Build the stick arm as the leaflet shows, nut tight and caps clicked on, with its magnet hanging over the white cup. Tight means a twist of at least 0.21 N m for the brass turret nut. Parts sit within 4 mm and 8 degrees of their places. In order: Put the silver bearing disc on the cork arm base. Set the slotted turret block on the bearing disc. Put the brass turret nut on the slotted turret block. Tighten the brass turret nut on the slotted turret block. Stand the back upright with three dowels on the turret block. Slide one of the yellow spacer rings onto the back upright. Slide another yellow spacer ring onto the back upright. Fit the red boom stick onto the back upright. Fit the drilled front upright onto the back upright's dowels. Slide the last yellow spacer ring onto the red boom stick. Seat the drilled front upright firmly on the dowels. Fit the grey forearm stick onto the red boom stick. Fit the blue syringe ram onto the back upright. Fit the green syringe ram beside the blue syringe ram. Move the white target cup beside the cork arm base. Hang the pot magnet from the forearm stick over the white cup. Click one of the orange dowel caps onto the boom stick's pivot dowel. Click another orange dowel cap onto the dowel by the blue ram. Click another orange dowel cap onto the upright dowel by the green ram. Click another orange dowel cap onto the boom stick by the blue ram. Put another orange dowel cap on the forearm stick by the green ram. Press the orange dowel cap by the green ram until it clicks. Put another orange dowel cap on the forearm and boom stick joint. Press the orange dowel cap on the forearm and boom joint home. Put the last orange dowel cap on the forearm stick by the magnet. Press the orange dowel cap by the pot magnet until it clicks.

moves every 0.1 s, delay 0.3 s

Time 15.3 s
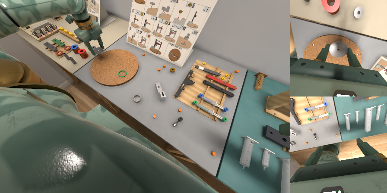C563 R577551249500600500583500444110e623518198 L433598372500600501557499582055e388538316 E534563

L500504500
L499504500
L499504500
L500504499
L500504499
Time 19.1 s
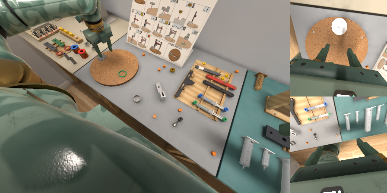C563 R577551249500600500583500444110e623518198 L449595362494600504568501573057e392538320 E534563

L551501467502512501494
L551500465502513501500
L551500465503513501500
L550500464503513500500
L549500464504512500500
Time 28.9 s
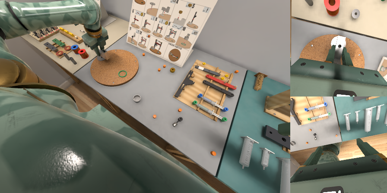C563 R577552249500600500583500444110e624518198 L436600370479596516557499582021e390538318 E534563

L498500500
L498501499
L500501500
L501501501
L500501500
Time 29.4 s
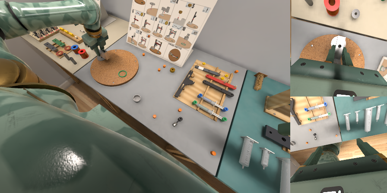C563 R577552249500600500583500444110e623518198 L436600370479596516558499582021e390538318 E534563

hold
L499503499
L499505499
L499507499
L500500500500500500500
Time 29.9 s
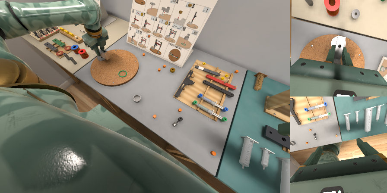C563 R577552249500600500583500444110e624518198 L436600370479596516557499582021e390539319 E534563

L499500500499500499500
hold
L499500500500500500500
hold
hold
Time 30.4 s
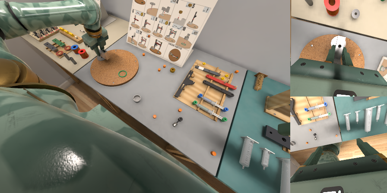C563 R577552249500600500583500444110e624518198 L436600370479596516557499582021e390538318 E534563

hold
L498500499
hold
L499500499
L501500500
L501500501
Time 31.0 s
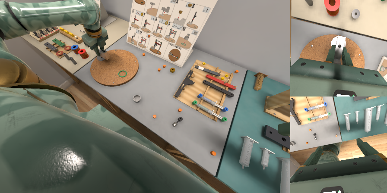C563 R577552249500600500583500444110e623518198 L436600370479596517558498582021e390538318 E534563

L499500501
L499500500
L499501498500500500500
hold
L499501500
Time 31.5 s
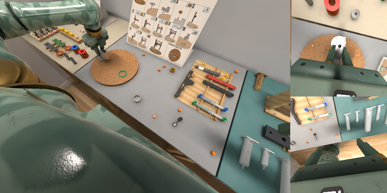C563 R577552249500600500583500444110e623518198 L436600370479596516557499582021e390539318 E534563

L499502501
L499505500
L499507500
L500500500
hold
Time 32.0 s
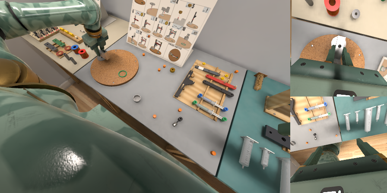C563 R577552249500600500583500444110e623518198 L436600370479596516557499582021e390539319 E534563

hold
L499498500
hold
hold
hold
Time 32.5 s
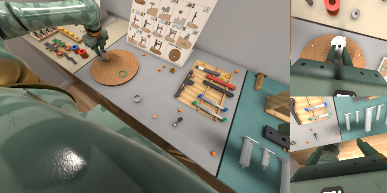C563 R577552249500600500583500444110e624518198 L436600370479596516557499582021e390539318 E534563

L500499501
L500500502
L500500501
L498500499
L499500498
L501500499
hold
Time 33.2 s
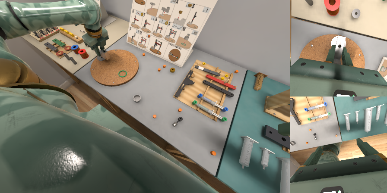C563 R577552249500600500583500444110e624518198 L436600370479596516557499582021e390539319 E534563

L498499501
L497499501
L499499500
L500500500
L500502500
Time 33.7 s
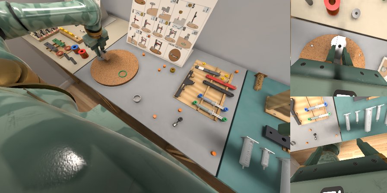C563 R577552249500600500583500444110e624518198 L436600370479596516557499582021e390539318 E534563

L500503500
L500504500
L499504500
L499504500
L499504500
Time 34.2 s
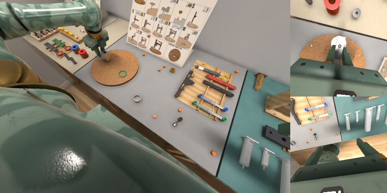C563 R577552249500600500583500444110e624518198 L436601370479596516557499582021e390539318 E534563

L499505500
L499504500
L499504500
L499504500
L499504500
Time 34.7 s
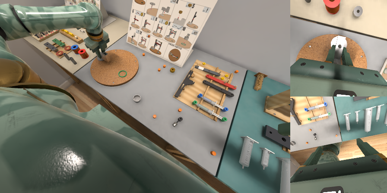C563 R577552249500600500583500444110e624518198 L436604370479596516557499582021e390539319 E534563

L499503500
L499503500
hold
hold
L500500500
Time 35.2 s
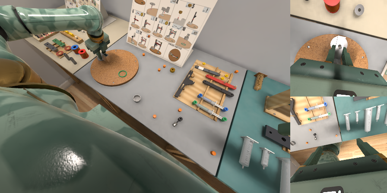C563 R577552249500600500583500444110e623518198 L436606370479596516557499582021e391539319 E534563

hold
hold
hold
L500499500
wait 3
L500500500500500500510
L500500500500500500508
hold
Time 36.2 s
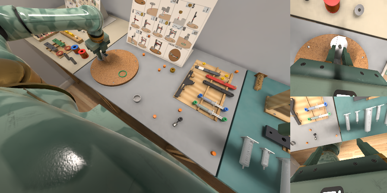C563 R577552249500600500583500444110e624518198 L436606370479596516557499582021e391539319 E534563

L500499499
hold
hold
hold
hold
hold
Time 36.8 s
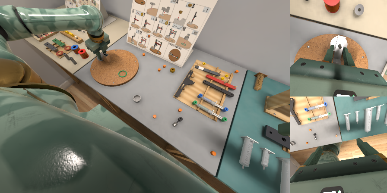C563 R577552249500600500583500444110e624518198 L436606370479596516557499582029e391539319 E534563

L499495500
L499488500
L500479499
L501472499
L507469497501498498500
L514472495501496496512
L524478493500495495500
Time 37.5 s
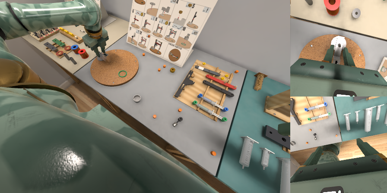C563 R577552249500600500583500444110e624518198 L436599370479596516557499582029e390539318 E534563

L536486493499495494500
L549496491497494494500
L558504489495492495500
L562509489495490495500
L563511489496489496500e544500528
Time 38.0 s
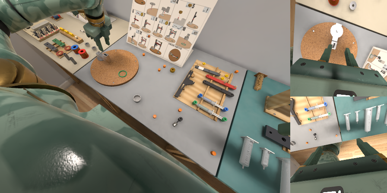C563 R577552249500600500583500444110e624518198 L449587367486598515550494586041e393537321 E534563

L563510488497489496500
L564510487497489496500
L564511487497489496500
L563511487498488496500
L563510486499488496500
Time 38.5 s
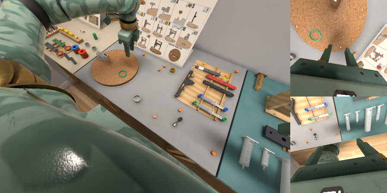C563 R577552249500600500583500444110e624518198 L483592361492600505532498595041e416538337 E534563

L562510485499488497500
L560510485500488497500
L556510486501488496500
L546509488501489497500
L536508491501492498500
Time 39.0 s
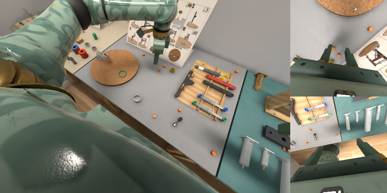C563 R577552249500600500583500444110e624518198 L518598353496600500510501599041e445541344 E534563

L525506494501494498500
L514505496500496498500
L506503499
hold
hold
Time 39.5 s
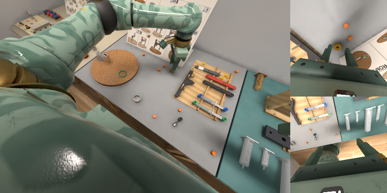C563 R577552249500600500583500444110e623518198 L538603348499600500494500600041e466543341 E534563

hold
hold
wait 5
L500504499501499500500
L500509499
L500511499
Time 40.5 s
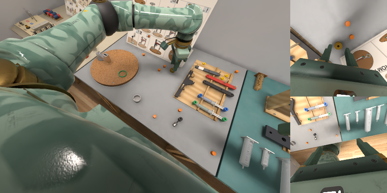C563 R577552249500600500583500444110e624518198 L539603348500600500493500600041e468544341 E534563

L500512500
L500510499
L499508499
L499505500
L500503500
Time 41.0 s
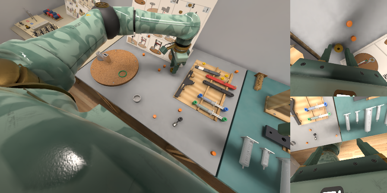C563 R577552249500600500583500444110e624518198 L539609348500600501492499600041e468546341 E534563

L500502500
hold
hold
L500499499500500500460
L500499499500500500460
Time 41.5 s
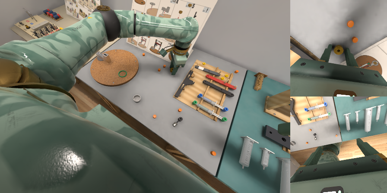C563 R577552249500600500583500444110e623518198 L539611348500600501493499600041e468548340 E534563

L500499500500500500473
hold
hold
hold
L499495499
L499491499
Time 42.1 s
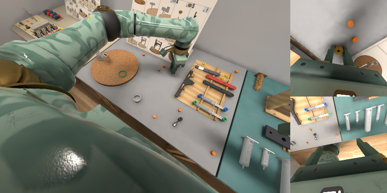C563 R577552249500600500583500444110e624518198 L539611348500600500492500600027e468548340 E534563

L499486500
L497482501
L491479503500499499500
L484478505499498498500
L472481508498496499500
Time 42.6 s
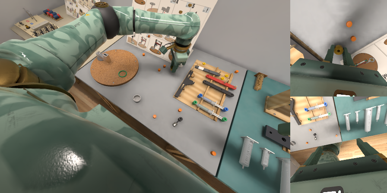C563 R577552249500600500583500444110e623518198 L539607348500600501493499600027e468546341 E534563

L462485511498495500500
L452488513497493500500
L445491514497492501500
L441492515497491502500
L441491515497491502500
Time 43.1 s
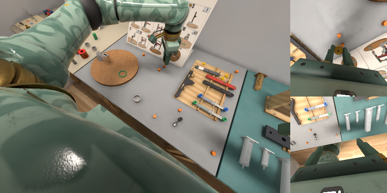C563 R577552249500600500583500444110e623518198 L525597352503600499486502599026e455541343 E534563

L441491514498491501500
L441491513499491501500
L441492512499491500500
L441492512500491500500
L440492512501490501500
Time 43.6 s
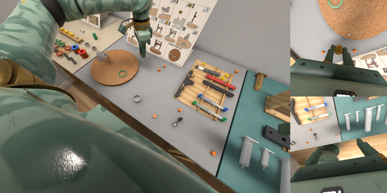C563 R577552249500600500583500444110e624518197 L494593360502600495470505595026e427538341 E534563

L441492512501490500500
L441494512501489500500
L441496512502489501500
L447501511503489502500
L455507510502490503500
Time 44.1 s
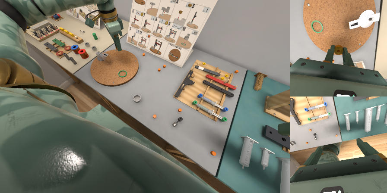C563 R577552249500600500583500444110e624518198 L462588367504600497453505588026e402537329 E534563

L467511508501493504500
L478511505501494503500
L488510504501496502500
L495508504502497501500
L499505503
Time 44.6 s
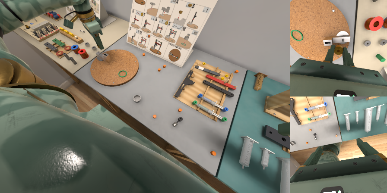C563 R577552249500600500583500444110e624518197 L438592372500600500438500579026e390537318 E534563

hold
hold
hold
hold
hold
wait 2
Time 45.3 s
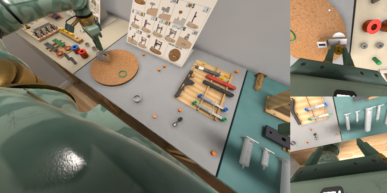C563 R577552249500600500583500444110e624518198 L436595373499600502435498576026e390538318 E534563

hold
L495502495500500499500
L491503492
L493502494
hold
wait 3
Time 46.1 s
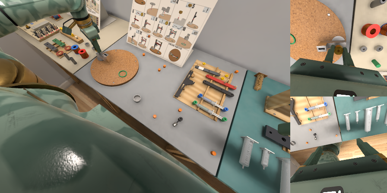C563 R577552249500600500583500444110e624518198 L434596371500600502435499576026e387537315 E534563

L500500499
L500501500
L500503500
L500504499
L500505499
L499505500
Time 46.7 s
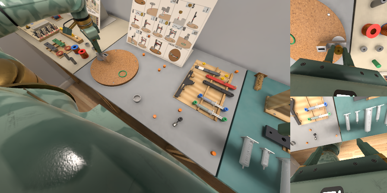C563 R577552249500600500583500444110e624518198 L434596371500600502435499576026e387537315 E534563

L500504500
L500504499
L500505499
L500504500
L500502499
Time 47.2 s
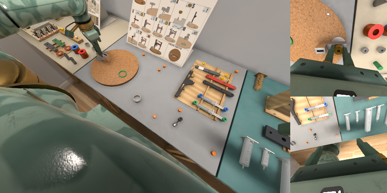C563 R577552249500600500583500444110e624518198 L434599371500600502435499576026e388538315 E534563

L499499499
hold
hold
hold
hold
hold
